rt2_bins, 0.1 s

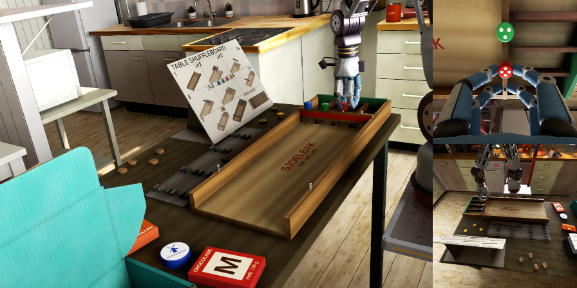R 630 -288 96, -1 1 -100, 1 -100 -1, 21, tips 19 -17 147, 18 20 147, -18 10 145, -18 -11 144. Base. Camera 227 961 543, 55 -74 -39, -82 -55 -12

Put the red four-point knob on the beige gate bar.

0 128 128 126 128 128 128 243 128 128 128 128 129 128 128 129 128 128 127 128 128 128 128
